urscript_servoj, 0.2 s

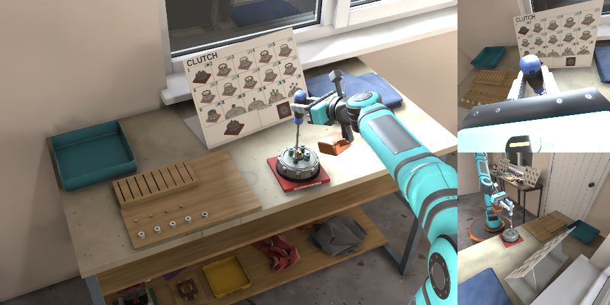R joints 38 -19 124 74 35 94, 578 -249 276, 93 -2 -37, -2 -100 1, 33. Camera -161 671 1103, 57 -50 -65, -68 -74 -2
servoj([0.6661, -0.3278, 2.1603, 1.2847, 0.6167, 1.6354])
rq_move(180)

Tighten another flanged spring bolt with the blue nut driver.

servoj([0.6453, -0.3367, 2.1632, 1.2476, 0.5635, 1.7018])
rq_move(255)
